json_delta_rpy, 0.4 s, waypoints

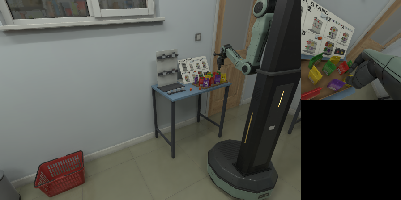R 563 -53 192, 8 -4 -100, 90 -42 9, 5, tips 19 39 148, 21 74 150, 8 53 90, -13 48 80. Base. Camera -875 985 622, 89 -16 -43, -21 -98 -8

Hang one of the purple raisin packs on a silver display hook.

{"arm": {"position": {"x": 0.4, "y": -1.8, "z": -75.5}, "rotation": {"roll": 0.5, "pitch": -0.2, "yaw": -1.0}, "grip": 0.04, "thumb": {"thumb_x": 0.0, "thumb_y": -0.2, "thumb_z": 0.0}, "index": {"index_x": -0.9, "index_y": -0.3, "index_z": 0.1}, "middle": {"middle_x": 0.0, "middle_y": -0.1, "middle_z": 0.0}, "ring": {"ring_x": 0.0, "ring_y": 0.0, "ring_z": 0.1}}}
